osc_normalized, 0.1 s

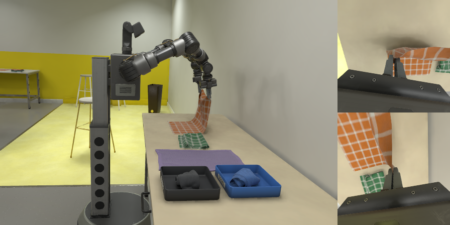R 621 4 1087, 20 13 -97, 98 -1 20, 2. L 627 287 1084, 17 -5 -98, -26 -96 0, 6. Base. Camera 56 -1819 1385, 15 96 -22, 99 -14 5

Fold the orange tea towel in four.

[0.000, 0.000, 0.000, 0.000, 0.000, 0.000, 1.00, 0.005, 0.001, -0.004, 0.000, 0.000, 0.000, 0.91, 0.000, 0.000, 0.000]
